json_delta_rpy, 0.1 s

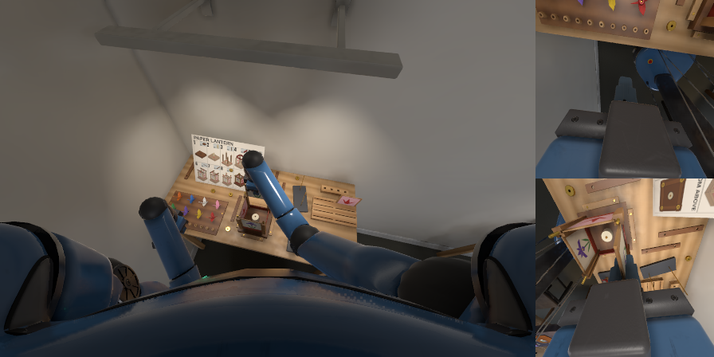R 491 52 240, -1 -1 -100, 97 -22 -1, 8. L 319 360 217, 0 0 -100, -28 -96 0, 0. Base. Camera 100 0 965, 54 0 -84, 0 -100 0

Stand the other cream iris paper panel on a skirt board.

{"right": {"position": {"x": 0.3, "y": 0.0, "z": -10.2}, "grip": 0.00}}
